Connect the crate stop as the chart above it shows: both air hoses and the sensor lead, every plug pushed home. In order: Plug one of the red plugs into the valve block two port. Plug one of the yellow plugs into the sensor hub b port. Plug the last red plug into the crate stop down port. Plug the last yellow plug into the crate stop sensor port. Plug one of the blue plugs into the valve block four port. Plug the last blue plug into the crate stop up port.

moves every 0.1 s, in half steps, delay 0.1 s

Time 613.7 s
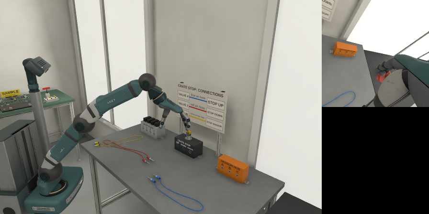C519 R517603484500600499600500492096t515488623i521606624m504606625e414600490

hold
Rm500498500
Ri498500500m500481499
Ri496500500m500456485
Ri495500500m501445462
Rm502459456
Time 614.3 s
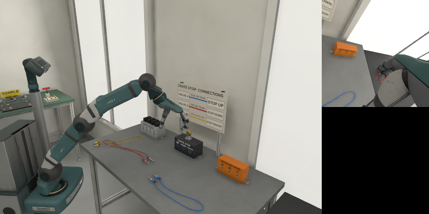C519 R517603484500600499600500492081t515488623i518606624m504562610e414600490

Ri498500500m502482469
hold
Rm500498493
Rm500500495
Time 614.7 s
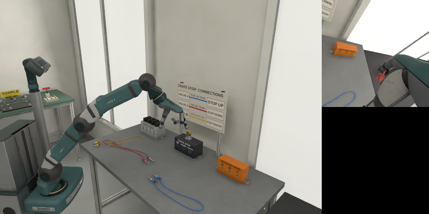C519 R517603484500600499600500492072t515488623i516605624m506543578e414600490

R500498500
R500494500e500494500
R500488500e498484500
R500478500e498476500
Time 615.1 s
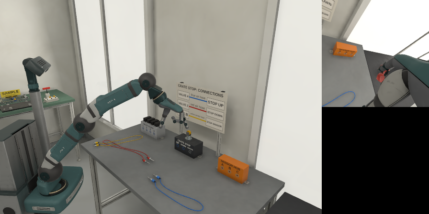C519 R517601484500600499600500492072t515488623i516605624m506544574e414598490

R500472500e500472500
R500468500e500466500
R500462500e500462500
R500456500e504460500
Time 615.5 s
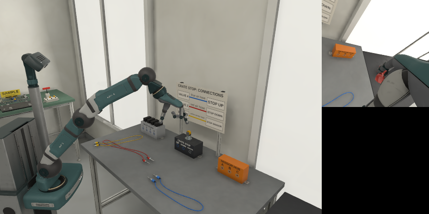C519 R517596484500600499600500492072t515488623i516605624m506544574e414594490

R500450500e510466499
R500448500e516472499
R500452500e512470499
R500458498e504464500
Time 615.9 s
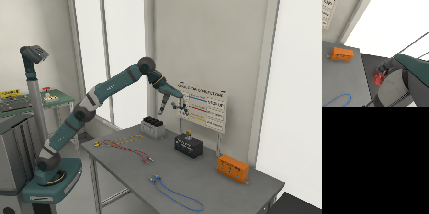C519 R517584484500600499600500492072t515488623i516605624m506544574e417584489

R500460498e500458500
R500460500e498458500
R500458500e500460500
R500460500e498458500
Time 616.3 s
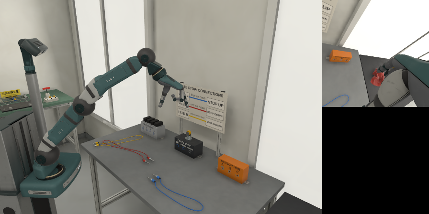C519 R517575484500600499600500492072t515488623i516605624m506544574e417576489

R500460500e500460500
R500460500e500460500
R500460500e498458500
R500460500e496454500
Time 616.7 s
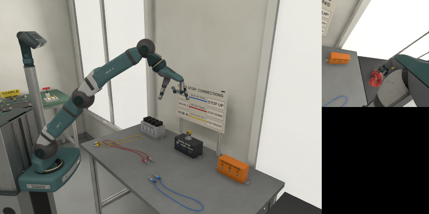C519 R517566484500600499600500492072t515488623i516605624m506544574e417567489

R500458500e500458500
R500458500e502460500
R500460500e500458500
R500460500e498458500
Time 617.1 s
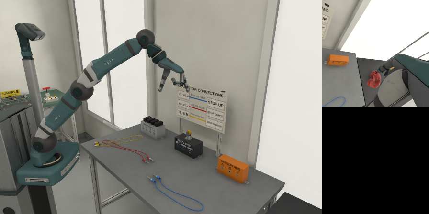C519 R517557484500600499600500492072t515488623i516605624m506544574e417558489

R500460500e498458500
R500456500e504462500
R500456500e504462500
R500460500e500458500
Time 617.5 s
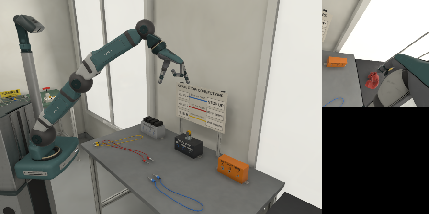C519 R517548484500600499600500492072t515488623i516605624m506544574e417549489

R500460500e498456500
R500456500e502460500
R500458498e500456500
R500462498e494454500
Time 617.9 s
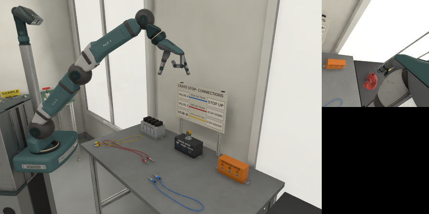C519 R517539484500600499600500492072t515488623i516605624m506544574e417540489

R500458500e500458500
R500456500e502460500
R500458500e502460500
R500460500e498458500
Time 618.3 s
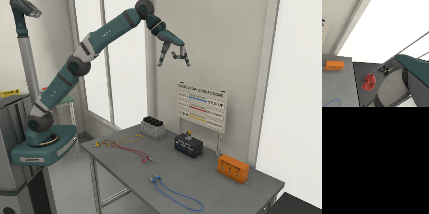C519 R517530484500600499600500492072t515488623i516605624m506544574e417531489

R500460500e496456500
R500458500e500458500
R500458500e498458500
R500460500e498456500
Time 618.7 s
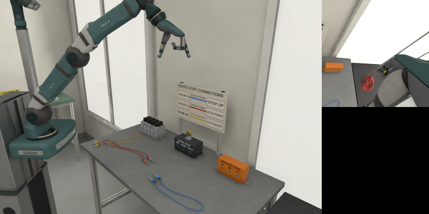C519 R517521484500600499600500492072t515488623i516605624m506544574e417522489

R500458500e502460500
R500456500e504462500
R500460500e498456500
R500460500e498456500
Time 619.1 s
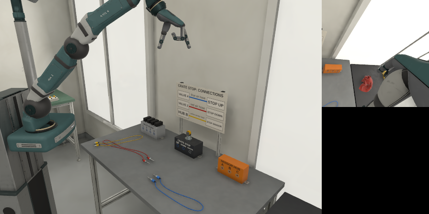C519 R517513484500600499600500492072t515488623i516605624m506544574e417513489

R498460500e496456500
R500464498e490452501
R500472498e482446501
R500478500e488460501
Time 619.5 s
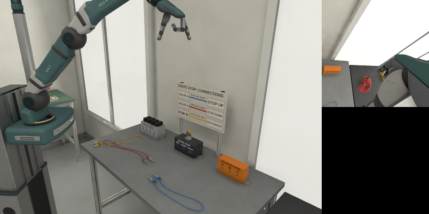C519 R517505484500600499600500492072t515488623i516605624m506544574e415502490

R500484500e496480500
R502492500e500494500
hold
hold
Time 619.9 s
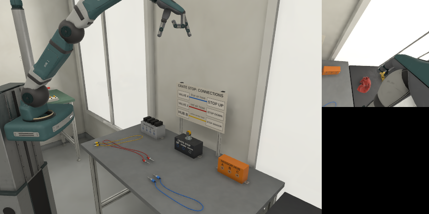C519 R517503484500600499600500492072t515488623i516605624m506544574e414500490

R498498500
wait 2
B503500501
B512500505
B525500510
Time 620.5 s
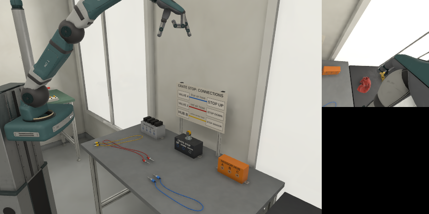C519 R518503484500600499600500492072t515488623i516605624m506544574e416500490

B537500515
B547501519
B556501523
R500500502 B561501524
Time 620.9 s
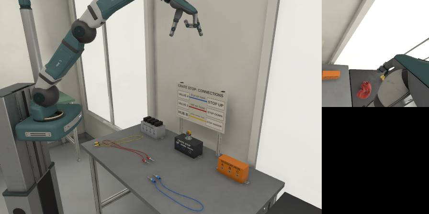C519 R535503492500600499600500497072t515488623i516605624m506544574e436500493

B563501525
B563502525
B560501524
B554501520
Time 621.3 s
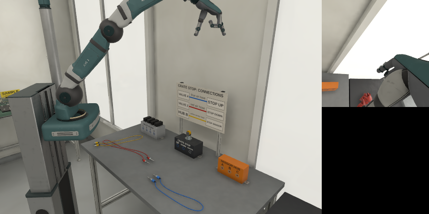C519 R562503505500600499600500505072t515488623i516605624m506544574e462499498

B544501517
R496496498 B533501514
B520500507
B509500502
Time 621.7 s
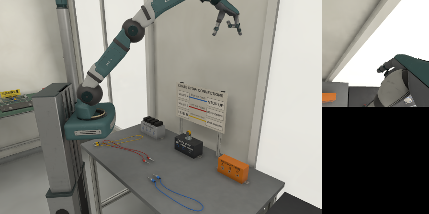C519 R580503515500600499600500510072t515488623i516605624m506544574e477500502

hold
hold
hold
hold
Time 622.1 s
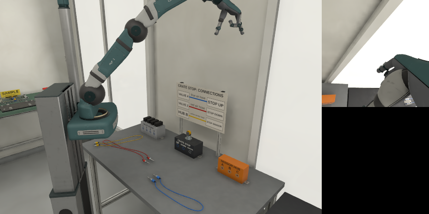C519 R580503515500600499600500510072t515488623i516605624m506544574e478500502

hold
R498500498
hold
hold
